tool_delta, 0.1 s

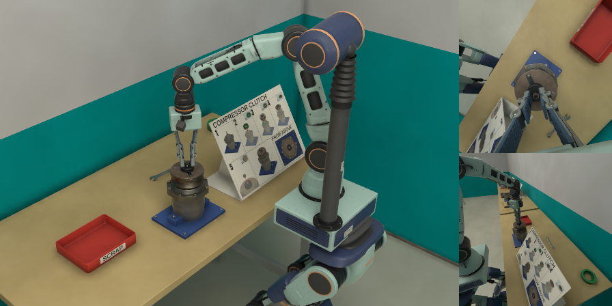R -129 1030 1650, 1 100 -1, -99 1 -17, 20. Base. Camera 1259, 0 52 85, 100 -1 0

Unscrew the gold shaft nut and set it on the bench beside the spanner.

R500500500500499553500 B500500500
